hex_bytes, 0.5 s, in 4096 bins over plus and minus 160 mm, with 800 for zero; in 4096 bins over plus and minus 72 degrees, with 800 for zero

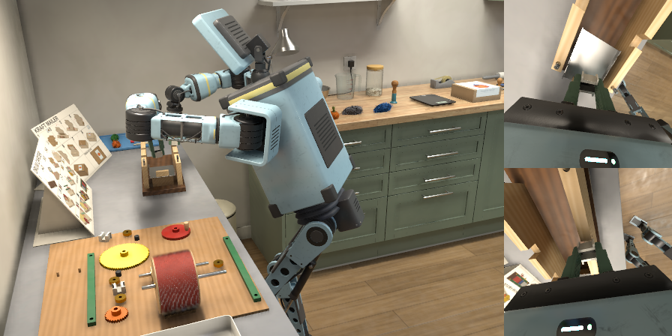R -363 664 2075, -9 99 -11, 97 11 22, 26. L -393 637 1855, 6 99 13, 89 -11 44, 26. Base. Camera 1620, -1 36 93, 100 4 0

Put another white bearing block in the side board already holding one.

81A7EA82B800800800FFF800800800800800800FFF800800800
